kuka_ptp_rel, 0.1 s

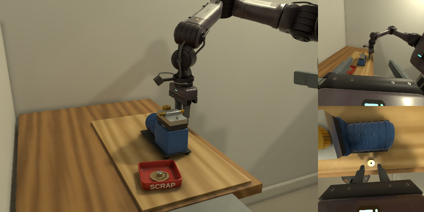R joints 113 56 -128 98 -70 10 -49, 483 -331 64, 0 0 -100, -2 -100 0, 38. L joints 56 61 -37 90 -65 58 -130, 512 173 334, -3 -99 -10, -100 2 7, 110. Torso joints 730. Base. Camera 963 470 434, -42 -85 -33, -90 44 1

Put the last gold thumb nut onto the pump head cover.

R: PTP_REL {A1 -0.59, A2 -0.21, A3 -0.04, A4 -0.31, A5 0.50, A6 -0.21, A7 -0.01}
